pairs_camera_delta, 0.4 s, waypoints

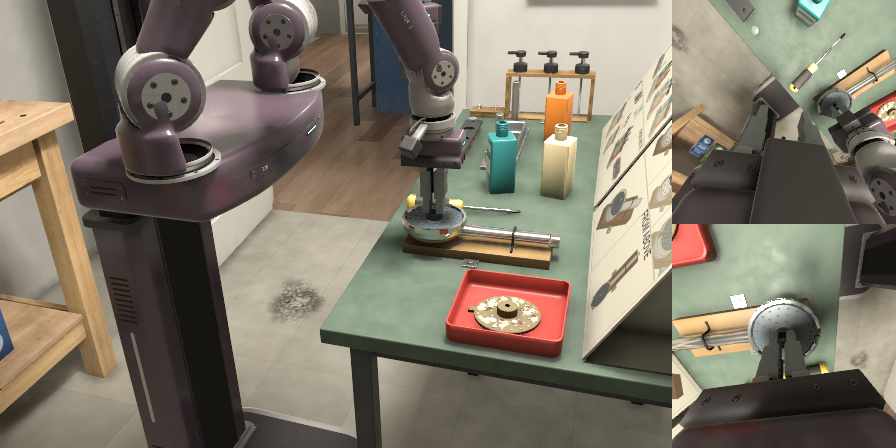R 161 -33 1145, 8 89 45, -94 -8 32, 10. L 137 -263 1224, 7 89 45, 32 41 -85, 45. Base. Camera 577, -7 -89 -45

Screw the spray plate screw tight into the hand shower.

R: position x=+0 y=+1 z=+0 rotation rx=+4.1 ry=+42.9 rz=+22.0 grip=-10 | L: position x=+0 y=+0 z=+0 | base forward=+0 left=+0 turn_left=+0.0
